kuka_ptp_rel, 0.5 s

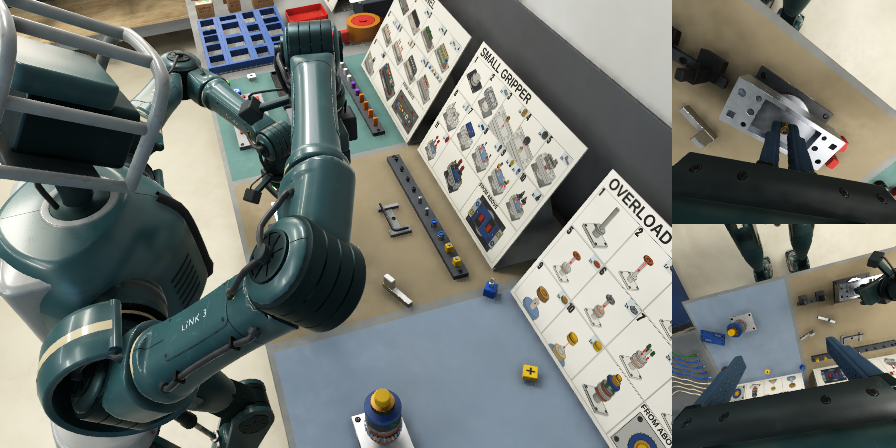R joints 133 20 -93 94 -49 99 -103, 351 -33 388, 0 0 -100, 0 100 0, 110. L joints 76 69 -88 133 -102 85 -96, 327 256 67, 2 1 -100, -34 94 0, 11. Torso joints 410. Base. Camera 225 -674 938, 15 71 -69, 96 -27 -7

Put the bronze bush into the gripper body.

R: PTP_REL {A1 -0.78, A2 5.30, A3 -1.04, A4 5.04, A5 -1.32, A6 -0.81, A7 2.03}
R: GRIP(70.0)
L: PTP_REL {A1 0.08, A2 -0.07, A3 0.04, A4 0.04, A5 0.00, A6 0.11, A7 0.05}
L: GRIP(26.2)
